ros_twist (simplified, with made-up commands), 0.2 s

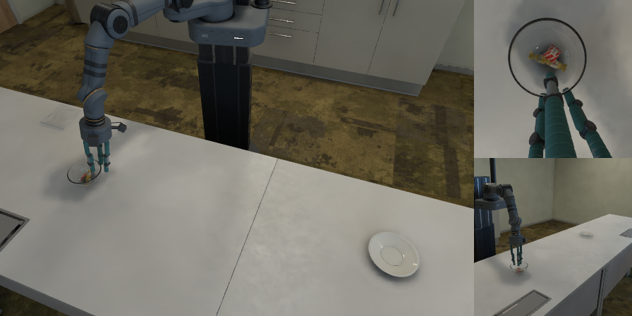R 598 -350 44, 16 -15 -98, -21 -97 12, 38. Base. Camera 1349 290 975, -68 -11 -73, -16 99 -1

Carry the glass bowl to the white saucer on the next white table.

twist: {linear: {x: 0.000, y: 0.000, z: 0.000}, angular: {x: 0.00, y: 0.00, z: 0.00}}
gripper: {position: 0.007}
cmd_vel: {linear: {x: 0.000, y: 0.000}, angular: {z: 0.00}}
